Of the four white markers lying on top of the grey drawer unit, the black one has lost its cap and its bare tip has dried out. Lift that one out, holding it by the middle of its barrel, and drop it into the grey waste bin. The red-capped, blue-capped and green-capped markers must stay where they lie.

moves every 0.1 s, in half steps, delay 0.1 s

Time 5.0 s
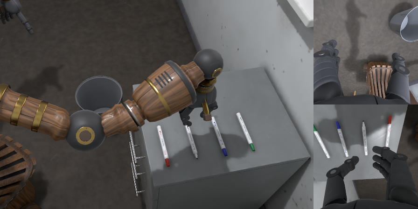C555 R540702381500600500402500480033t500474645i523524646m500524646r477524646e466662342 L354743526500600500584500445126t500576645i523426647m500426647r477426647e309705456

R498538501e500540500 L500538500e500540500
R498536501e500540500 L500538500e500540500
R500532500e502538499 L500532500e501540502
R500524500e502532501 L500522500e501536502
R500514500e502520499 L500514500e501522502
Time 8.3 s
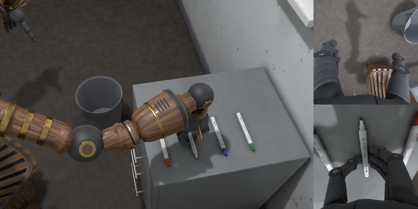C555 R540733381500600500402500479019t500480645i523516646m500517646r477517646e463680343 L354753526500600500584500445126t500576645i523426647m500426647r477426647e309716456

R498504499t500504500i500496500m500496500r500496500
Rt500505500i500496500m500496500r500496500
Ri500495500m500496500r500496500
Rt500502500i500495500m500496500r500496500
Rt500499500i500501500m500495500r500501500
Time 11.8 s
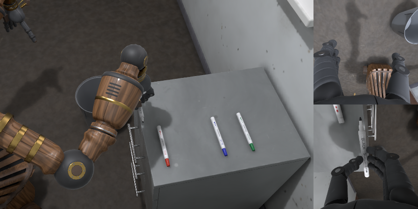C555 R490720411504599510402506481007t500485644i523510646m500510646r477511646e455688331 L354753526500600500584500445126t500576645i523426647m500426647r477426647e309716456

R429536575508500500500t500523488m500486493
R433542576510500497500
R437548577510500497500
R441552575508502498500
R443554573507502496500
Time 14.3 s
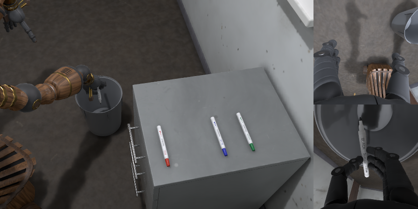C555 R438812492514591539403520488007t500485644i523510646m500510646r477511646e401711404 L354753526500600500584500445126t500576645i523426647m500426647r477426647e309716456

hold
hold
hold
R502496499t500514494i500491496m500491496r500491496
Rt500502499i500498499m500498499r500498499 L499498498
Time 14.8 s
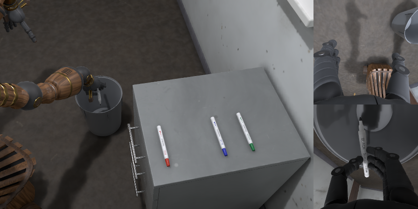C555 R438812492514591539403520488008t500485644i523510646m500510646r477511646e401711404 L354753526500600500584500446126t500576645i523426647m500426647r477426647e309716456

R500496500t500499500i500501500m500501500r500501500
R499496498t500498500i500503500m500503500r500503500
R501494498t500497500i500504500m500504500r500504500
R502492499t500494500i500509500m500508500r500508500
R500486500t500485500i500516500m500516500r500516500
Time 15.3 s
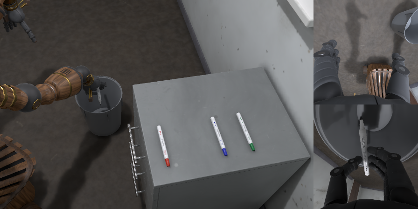C555 R439810492514591539403520488020t500479645i523517646m500517646r477517646e400712403 L354753526500600500584500445126t500576645i523426647m500426647r477426647e309716456

R500480500t500478500i500523500m500522500r500520500
R505470497t500480500i500521500m500521500r500521500 L500498500
R511456493t500487500 L500498500
R516442490
R519432487m500503500
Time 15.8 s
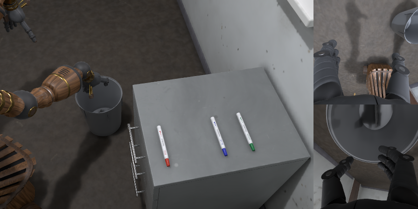C555 R441800490514591539403520488063t500459645i523540647m500539646r477539646e396717396 L355753526500600500584500445126t500576645i523426647m500426647r477426647e309716456

R520434489
R518442489t500499500
R513454493
R507470494
R503484497
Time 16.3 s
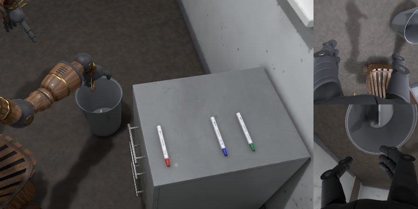C555 R445786488514591539403520488065t500458645i523540646m500540646r477540646e395719391 L354753526500600500584500445126t500576645i523426647m500426647r477426647e309716456

hold
hold
hold
hold
hold
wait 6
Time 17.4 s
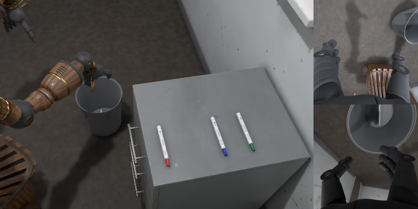C555 R445786487514591539403520488065t500458645i523540646m500540646r477540646e395719391 L354753526500600500584500445126t500576645i523426647m500426647r477426647e309716456

hold
R500498500
hold
R500500500 L500500500
R501500502 L499500502
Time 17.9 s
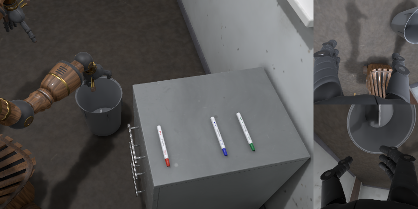C555 R445786487514591539403520488065t500458645i523540646m500540646r477540646e395719391 L355753526500600500584500445126t500576645i523426647m500426647r477426647e309716456

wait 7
R499500498
hold
hold
L500500500
done
